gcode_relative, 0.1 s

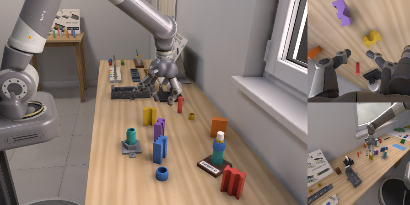R 577 -37 130, 3 3 -100, -51 86 1, 45, tips 0 -35 176, 30 124 157, 0 33 178, -30 118 162. Base. Camera 125 -912 557, 39 82 -41, 91 -42 2

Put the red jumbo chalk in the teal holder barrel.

G91 G1 X23.8 Y14.2 Z0.1 A-0.4 B0.4 C2.8 S44.6
